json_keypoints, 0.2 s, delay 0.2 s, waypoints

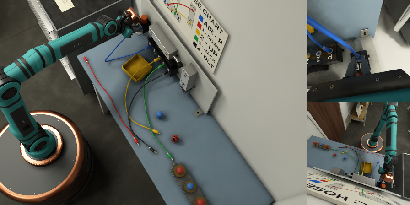R 836 -41 119, 74 -15 -65, 20 98 0, 13. Camera 159 -844 1600, 28 27 -92, 72 -69 2
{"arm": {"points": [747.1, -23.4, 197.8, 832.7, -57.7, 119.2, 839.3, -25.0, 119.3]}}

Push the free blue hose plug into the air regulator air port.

{"arm": {"points": [743.9, -23.4, 198.4, 828.2, -64.3, 119.9, 837.5, -18.9, 119.9]}}
